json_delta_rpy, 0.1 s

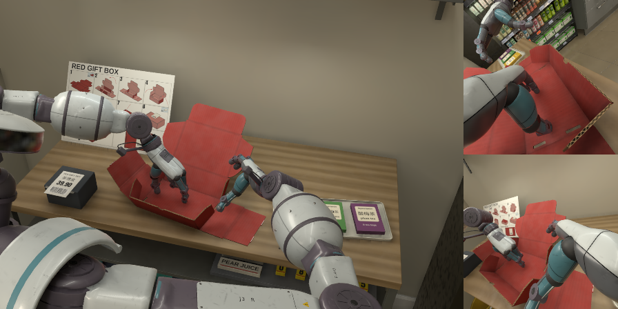R 719 -143 134, -17 73 -66, 95 29 7, 119, tips 21 -40 133, 30 156 134, 6 157 135. L 716 52 22, 1 0 -100, -4 100 0, 55, tips 22 -5 153, 21 -108 154, 9 -54 93. Base. Camera -255 -677 1057, 72 38 -59, 48 -88 2

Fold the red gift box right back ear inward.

{"right": {"position": {"x": 2.6, "y": 11.5, "z": -3.1}, "rotation": {"roll": 3.1, "pitch": 1.2, "yaw": -2.4}}, "left": {"grip": 0.34, "thumb": {"thumb_x": 0.3, "thumb_y": -1.3, "thumb_z": 0.3}, "index": {"index_x": 0.6, "index_y": -0.5, "index_z": 1.1}}}
